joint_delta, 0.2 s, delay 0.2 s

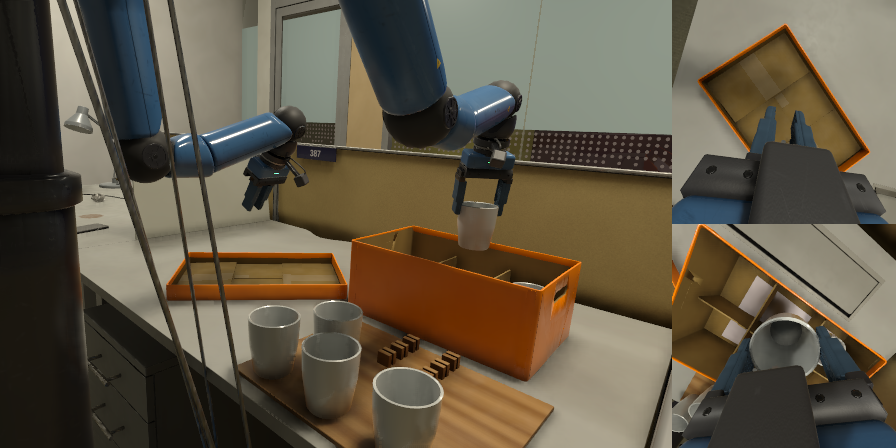R joints -4 35 69 8 -95 -40, 667 -147 242, 15 15 -98, 71 -71 0, 79. L joints -3 0 108 -32 -111 88, 419 309 205, -5 50 -87, 99 11 0, 22. Torso joints 781. Base. Camera -203 -524 387, 73 65 -21, 68 -74 5

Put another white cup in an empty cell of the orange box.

R502502340501657477490 B500500500
